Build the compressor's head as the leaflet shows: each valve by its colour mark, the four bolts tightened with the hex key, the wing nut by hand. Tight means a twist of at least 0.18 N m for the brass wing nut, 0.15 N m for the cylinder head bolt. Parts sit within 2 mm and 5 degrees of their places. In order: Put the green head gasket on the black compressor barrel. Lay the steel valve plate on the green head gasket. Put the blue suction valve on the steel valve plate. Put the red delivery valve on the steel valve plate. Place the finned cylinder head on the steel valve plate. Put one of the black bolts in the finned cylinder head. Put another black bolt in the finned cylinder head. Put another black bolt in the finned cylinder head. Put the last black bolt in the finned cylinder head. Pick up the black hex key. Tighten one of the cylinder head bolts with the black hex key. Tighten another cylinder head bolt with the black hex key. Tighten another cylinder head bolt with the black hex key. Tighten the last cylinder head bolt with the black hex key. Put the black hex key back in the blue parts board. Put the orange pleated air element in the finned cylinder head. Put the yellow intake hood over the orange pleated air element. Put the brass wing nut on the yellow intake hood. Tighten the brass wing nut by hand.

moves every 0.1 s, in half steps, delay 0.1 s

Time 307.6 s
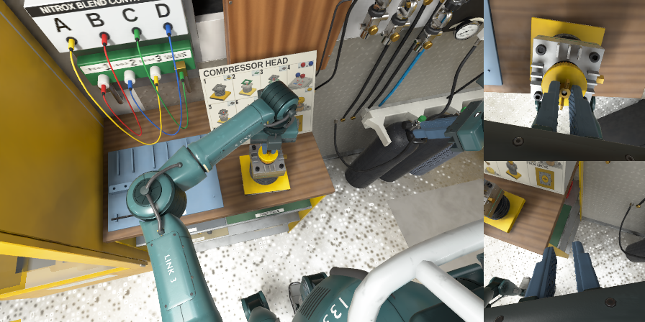C565 R603628330461582541573500568020e680603260 L518658333500600500600500494013e462611283

L498500501500608500500
L498500501500608500500
L498500501500608500500
L498500501500610500500
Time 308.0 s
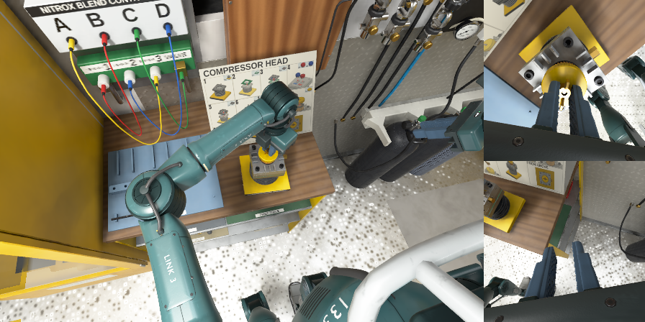C565 R603628330461582541573500568020e680603260 L518658333500600500563500422013e462610283

L498500501500610500500
L498500501500610500500
L498500501500608500500
L498502501500608500500
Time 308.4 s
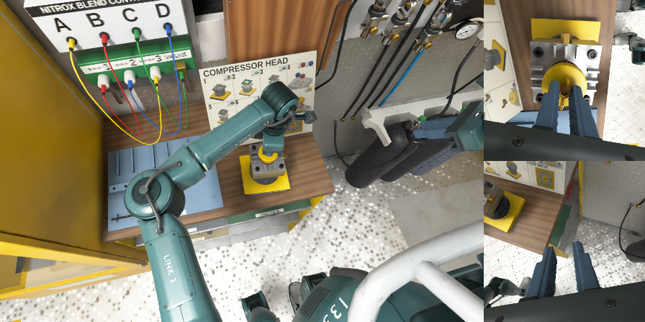C565 R603628330461582541573500568020e680603260 L518658333500600500485500401013e462609283

L500502500500610500500
L500502500500610500500
L500502500500608500500
L500502500500608500500
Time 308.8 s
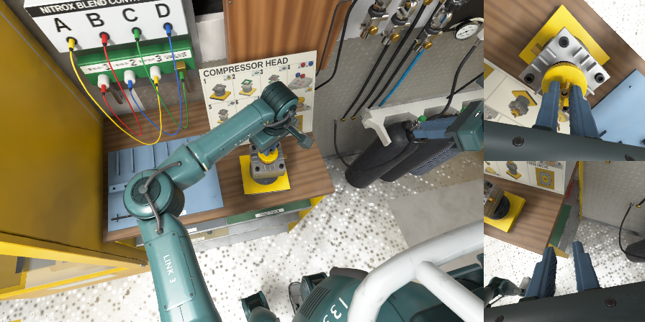C565 R603628330461582541573500568020e680603260 L518658333500600500416500445013e462609283

L500502500500608500500
L500502500500610500500
L500502500500602500500
L500502500500564500500
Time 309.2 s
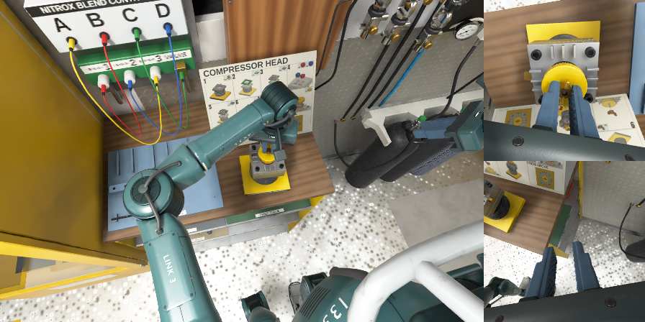C565 R603628330461582541573500568020e680603260 L518658333500600500403500525013e462608283

hold
hold
hold
L500502500500500500530
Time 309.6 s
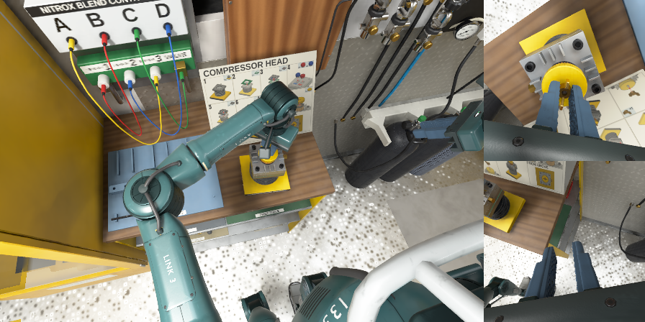C565 R603628330461582541573500568020e680603260 L518658333500600500414500551013e462608283

hold
hold
hold
hold
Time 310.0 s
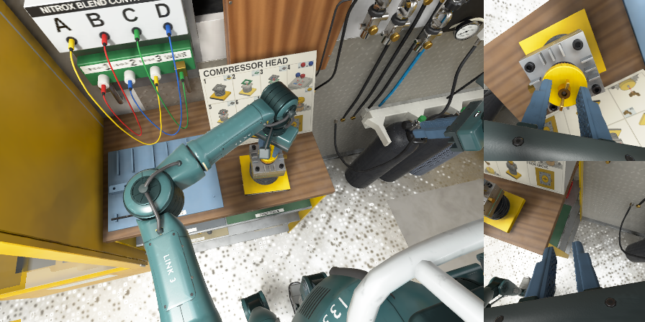C565 R603628330461582541573500568020e680603260 L518658333500600500414500551035e462608283

hold
L500498500500474500500
L500500500500430500500
L500500500500400500500
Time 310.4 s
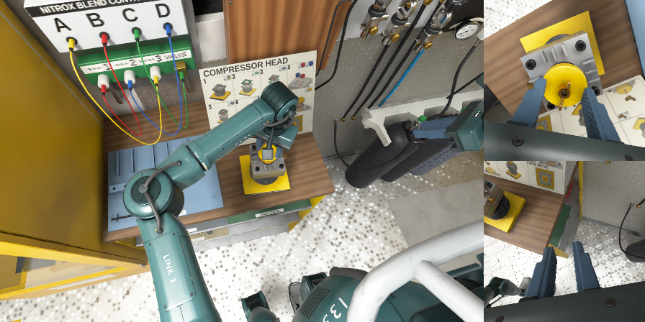C565 R603628330461582541573500568020e680603260 L518658333500600500407500537043e462608283

L500500500500390500500
L500500500500388500500
L500500500500388500500
L501500502500390500500
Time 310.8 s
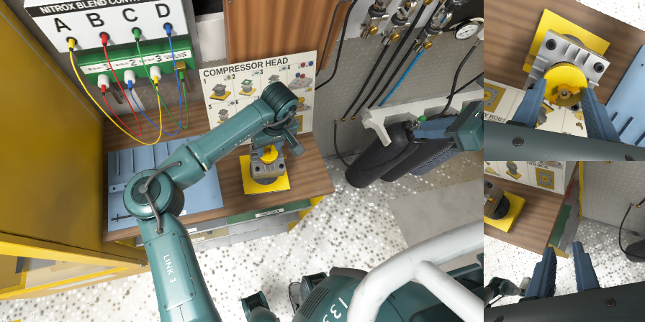C565 R603628330461582541573500568020e680603260 L518658333500600500410500456043e462608283

L501500502500390500500
L500500500500390500500
L498500501500388500500
L498500501500388500500
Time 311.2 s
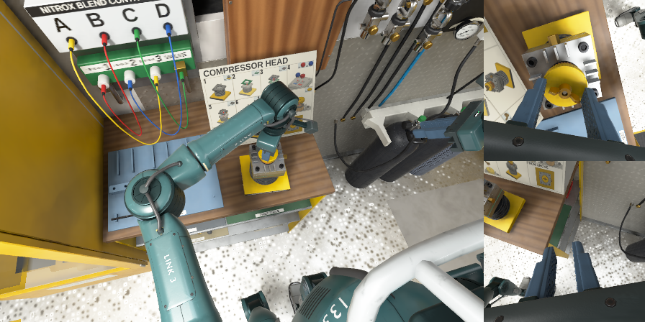C565 R603628330461582541573500568020e680603260 L518658333500600500474500404043e462609284

L500500500500390500500
L500500500500390500500
L500500500501390502500
L500500500501390502500
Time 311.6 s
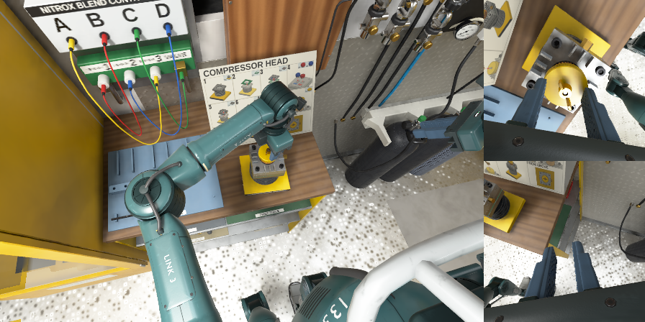C565 R603628330461582541573500568020e680603260 L518658333500600500555500417043e462609283

L500500500500390500500
L500500500500388500500
L500500500500388500500
L499500498500390500500
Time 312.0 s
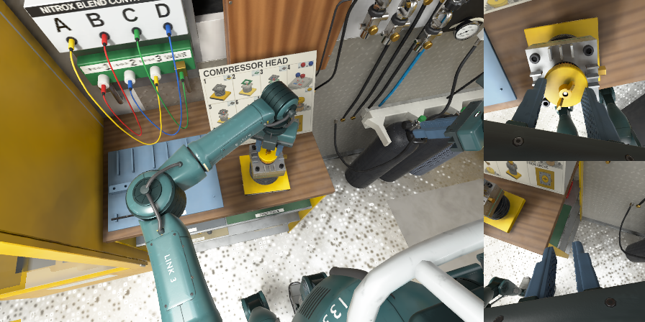C565 R603628330461582541573500568020e680603260 L518658333500600500599500487043e462610284

L499500498500390500500
L500500500500390500500
L500500500500390500500
L500500500500390500500
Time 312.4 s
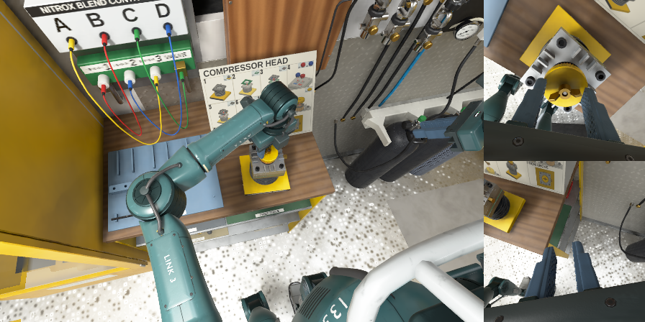C565 R603628330461582541573500568020e680603260 L518658333500600500576500565043e462611283

L500500500500388500500
L502500499500390500500e505512502
L502500499500390500500
L500500500500414500500
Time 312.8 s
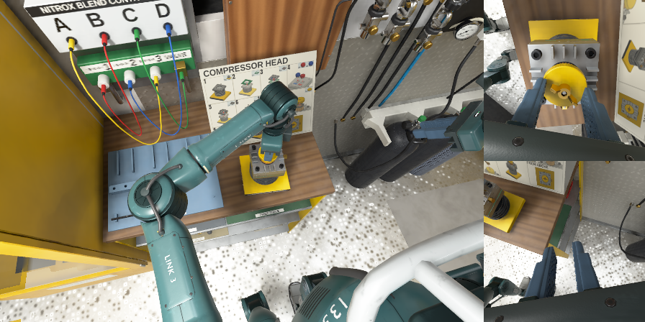C565 R603628330461582541573500568020e680603260 L518658333500600500501500600043e462612283

L500500500500460500500
L500500500
hold
hold
L500500500500500500460
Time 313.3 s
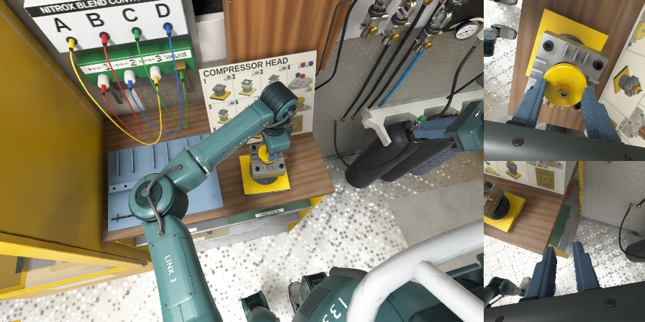C565 R603628330461582541573500568020e680604261 L518658333500600500473500596043e462613283

L500500500500500500460
L500500500500500500461
hold
hold
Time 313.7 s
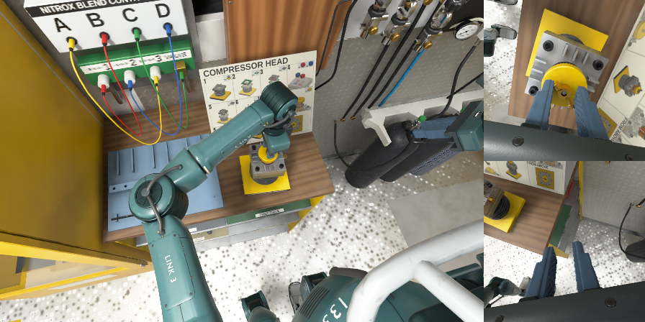C565 R603628330461582541573500568020e680604261 L518658333500600500473500596022e463613283

hold
hold
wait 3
L500500500500526500500
L500500500500572500500
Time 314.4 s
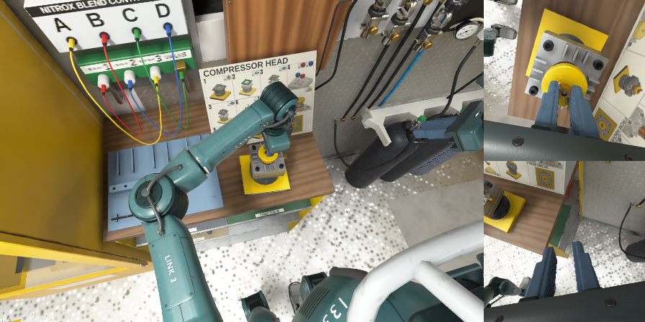C565 R603628330461582541573500568020e680604261 L518658333500600500473500596014e462613283

L500500500500602500500
L500500500500610500500
L500500500501610502500
L500500500501610502500
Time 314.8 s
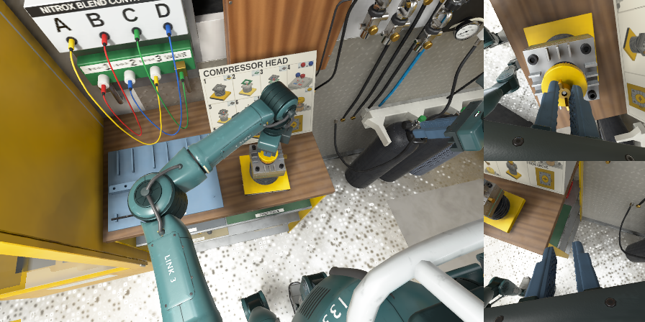C565 R603628330461582541573500568020e680604261 L518658333500600500539500592014e462612283

L500500500500612500500
L498500501500610500500
L498500501500610500500
L498500501500610500500
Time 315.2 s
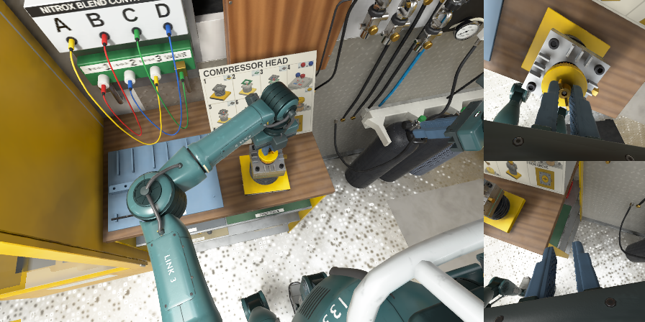C565 R603628330461582541573500568020e680604261 L518658333500600500595500531014e462611283

L498500501501612502500
L498500501501610502500
L498500501500610500500
L498500501500610500500
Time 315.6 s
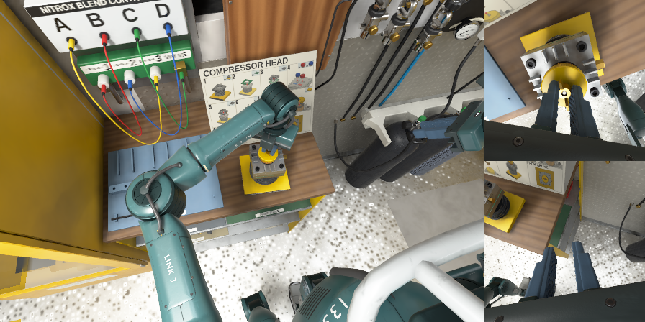C565 R603628330461582541573500568020e680604261 L518658333500600500586500450014e462610283

L498500501501612502500
L498500501501612502500
L498500501500610500500
L498500501500612500500
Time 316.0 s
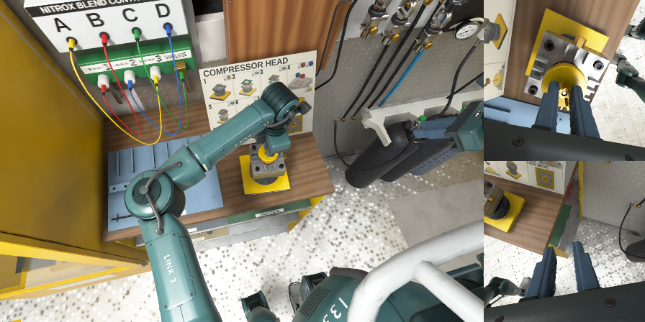C565 R603628330461582541573500568020e680604261 L518658333500600500520500402014e462609283

L498502501501612502500
L498502501500610500500
L498502501500610500500
L498502501500612500500
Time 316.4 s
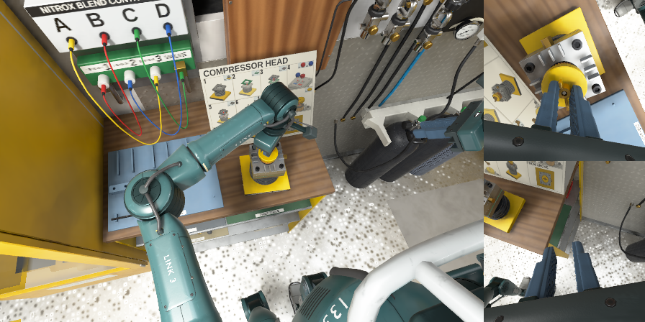C565 R603628330461582541573500568020e680604261 L518658333500600500439500421014e462609283

L498502501500612500500
L500502500500610500500
L500502500500610500500
L500502500500610500500
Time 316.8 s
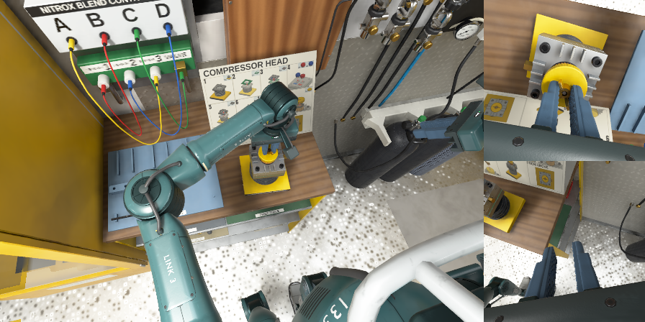C565 R603628330461582541573500568020e680604261 L518658333500600500400500493014e462608283

L500502500500586500500
L500502500500542500500
hold
hold
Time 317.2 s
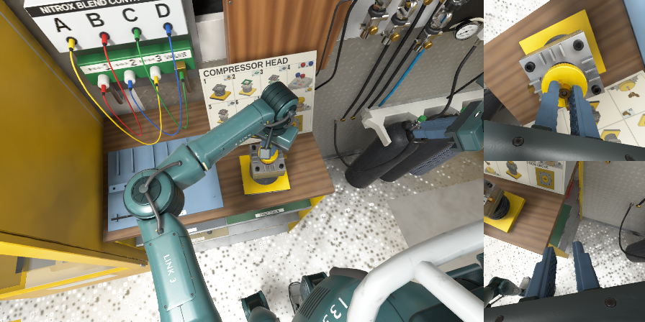C565 R603628330461582541573500568020e680604261 L518658333500600500414500551014e462608283

L500502500500500500529
hold
hold
hold
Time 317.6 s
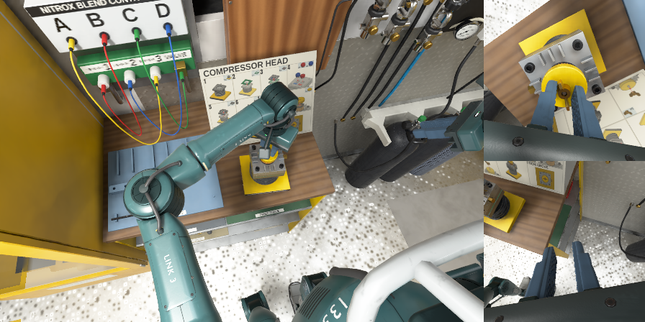C565 R603628330461582541573500568020e680604261 L518659333500600500414500551024e462608283

hold
hold
L500498500500492500500
L500498500500456500500
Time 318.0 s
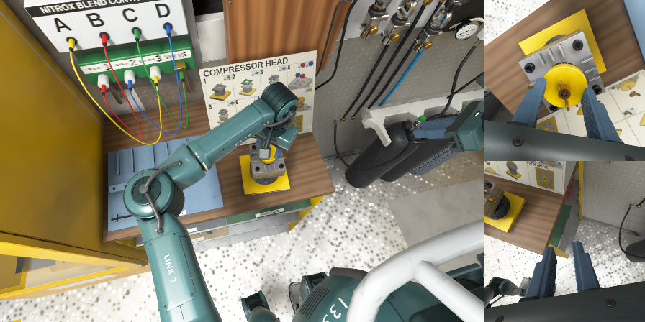C565 R603628330461582541573500568020e680604261 L518659333500600500414500551043e462608283

L500500500500418500500
L500500500500400500500
L501500502500398500500
L501500502502396499500
